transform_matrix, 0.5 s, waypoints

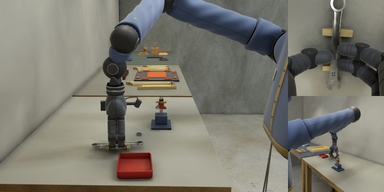R 702 192 16, 0 -1 -100, -23 97 0, 6, tips 0 -17 158, 15 12 160, -15 12 160. Base. Camera 447 1229 440, 15 -96 -23, -99 -15 -1
matrix: -0.972 -0.233 -0.002 0.702 -0.233 0.972 -0.006 0.192 0.003 -0.005 -1.000 0.016; gripper: 0.006; thumb: 0.000 -0.017 0.158; index: 0.015 0.012 0.160; middle: -0.015 0.012 0.160
base: 0.000 0.000 0.000

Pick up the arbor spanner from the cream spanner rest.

matrix: -0.972 -0.233 -0.002 0.703 -0.233 0.972 -0.005 0.193 0.003 -0.005 -1.000 0.022; gripper: 0.000; thumb: 0.000 -0.014 0.158; index: 0.015 0.010 0.159; middle: -0.015 0.010 0.159
